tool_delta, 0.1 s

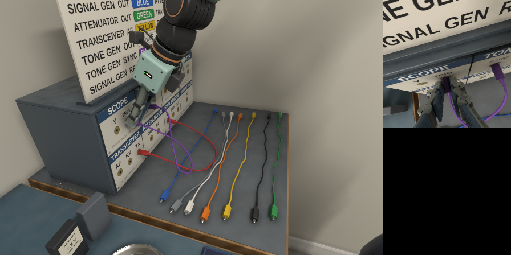R -143 261 488, -49 85 19, 35 0 94, 14. Camera 440, -1 51 86, 100 3 0

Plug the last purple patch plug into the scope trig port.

R499501498500500500510
